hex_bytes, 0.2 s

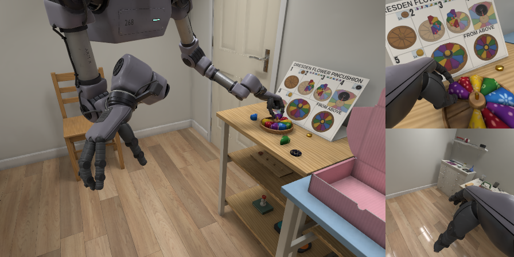R -154 312 424, 21 93 -29, -61 -10 -79, 96, tips 15 -12 123, 26 105 124, 5 106 125, -16 106 122, -40 102 103. L 426 521 1173, 26 92 -30, -90 11 -43, 15, tips 14 -26 124, 22 -66 125, 5 -44 63, -12 -42 56, -28 -40 51. Base. Camera 566, -1 45 89, 100 1 0

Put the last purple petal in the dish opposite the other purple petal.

8008008008008008000008008008008008008008008008008008008008008008007E9806843800800800FF57F086781680C79D81C8008008007FF7F4801800800800800800800
